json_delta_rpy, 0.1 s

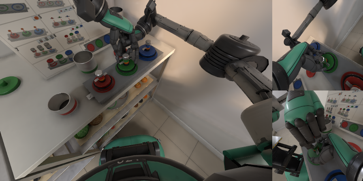R 506 -25 58, -78 12 -61, 14 99 0, 42, tips 15 8 124, 16 86 126, 6 43 74, -10 40 65, -21 40 58. L 501 -19 112, 1 -2 -100, -24 97 -2, 21, tips 16 -21 124, 15 -72 125, 6 -43 74, -10 -40 66, -21 -39 60. Base. Camera 182 -11 351, 49 -10 -87, -14 -99 4

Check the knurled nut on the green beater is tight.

{"right": {"grip": 0.47}, "left": {"position": {"x": 0.1, "y": 0.1, "z": 2.3}}}
